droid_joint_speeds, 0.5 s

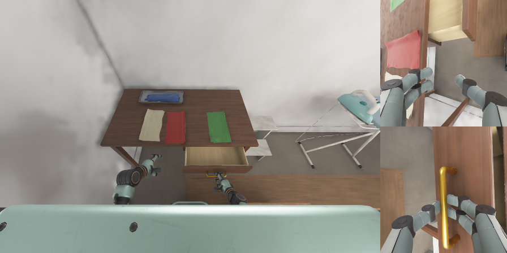R joints -21 1 64 108 -18 -107, 343 -172 711, 71 28 -64, 67 0 74, 3, tips 0 -10 145, 12 12 146, -12 9 146. L joints -30 4 115 25 -51 -13, 378 197 883, 55 -31 -78, -82 0 -57, 36, tips 0 27 145, 12 -26 147, -12 -26 147. Torso joints 869. Base. Head 0 55. Camera 125 24 1622, 57 -1 -82, 0 -100 1

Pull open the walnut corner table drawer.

[-0.06, 0.00, 0.03, 0.09, -0.01, -0.09, 1.00, 0.000, 0.000, 0.000, 0.000, 0.000, 0.000, 0.000, 0.000, 0.000, 0.00, 0.00, 0.00, 0.00, 0.00, 0.00, 0.71, 0.000, 0.000, 0.000, 0.000, 0.000, 0.000, 0.000, 0.000, 0.000, 0.000, 0.000, 0.000, 0.000, 0.00, 0.00]
